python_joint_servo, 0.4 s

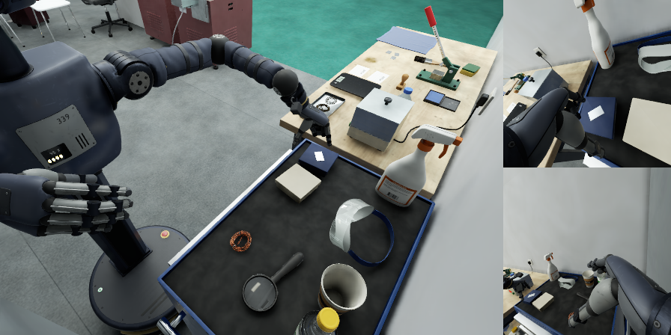R joints 66 45 -36 142 -123 68 -87, 417 -28 1302, 15 81 -56, 94 6 34, 96, tips 15 -12 123, 21 106 124, 4 106 125, -13 107 122, -28 104 102. L joints -3 84 4 103 57 -66 61, 500 544 1050, 8 -9 -99, -76 -65 -1, 68, tips 16 10 124, 15 -102 125, 6 -43 74, -10 -40 66, -22 -39 60. Torso joints 762. Camera 752 -87 1630, -42 53 -73, 77 64 2
right.servo_j([1.156, 0.792, -0.624, 2.476, -2.145, 1.190, -1.517])
right.gripper.move(0.096)
right.move_thumb(0.015, -0.012, 0.123)
right.move_index(0.021, 0.106, 0.124)
right.move_middle(0.004, 0.106, 0.125)
right.move_ring(-0.013, 0.107, 0.122)
right.move_little(-0.028, 0.104, 0.102)
left.servo_j([-0.052, 1.470, 0.076, 1.802, 0.990, -1.159, 1.065])
left.gripper.move(0.068)
left.move_thumb(0.016, 0.010, 0.124)
left.move_index(0.015, -0.102, 0.125)
left.move_middle(0.006, -0.043, 0.074)
left.move_ring(-0.010, -0.040, 0.066)
left.move_little(-0.022, -0.039, 0.060)
torso.move(0.762)

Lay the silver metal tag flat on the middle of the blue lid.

right.servo_j([1.156, 0.793, -0.624, 2.475, -2.143, 1.189, -1.518])
left.servo_j([-0.219, 1.331, 0.390, 1.869, 0.979, -1.261, 0.993])
left.gripper.move(0.071)
left.move_thumb(0.015, 0.012, 0.123)
left.move_index(0.015, -0.105, 0.124)
left.move_ring(-0.010, -0.041, 0.066)
left.move_little(-0.021, -0.039, 0.060)
